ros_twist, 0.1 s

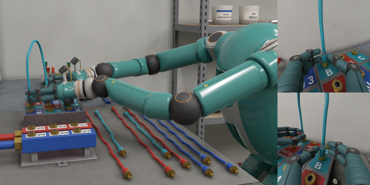R 765 -118 133, 87 46 -14, 48 -87 9, 21, tips 0 -20 145, 12 18 146, -12 18 146. L 808 24 130, 96 -24 -15, -26 -96 -12, 15, tips 0 17 144, 12 -16 146, -12 -13 146. Base. Camera 661 1282 395, -15 -97 -20, -99 16 0

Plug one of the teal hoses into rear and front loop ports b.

right_twist: {linear: {x: 0.000, y: 0.000, z: 0.000}, angular: {x: 0.00, y: 0.00, z: 0.00}}
right_gripper: {position: 0.023}
right_thumb: {thumb_x: 0.000, thumb_y: 0.000, thumb_z: 0.000}
right_index: {index_x: 0.000, index_y: -0.012, index_z: -0.007}
right_middle: {middle_x: 0.000, middle_y: -0.010, middle_z: -0.006}
left_twist: {linear: {x: 0.000, y: 0.000, z: 0.000}, angular: {x: 0.00, y: 0.00, z: 0.00}}
left_gripper: {position: 0.016}
left_thumb: {thumb_x: 0.000, thumb_y: 0.000, thumb_z: 0.000}
left_index: {index_x: 0.000, index_y: 0.000, index_z: 0.000}
left_middle: {middle_x: 0.000, middle_y: 0.000, middle_z: 0.000}
cmd_vel: {linear: {x: 0.000, y: 0.000}, angular: {z: 0.00}}
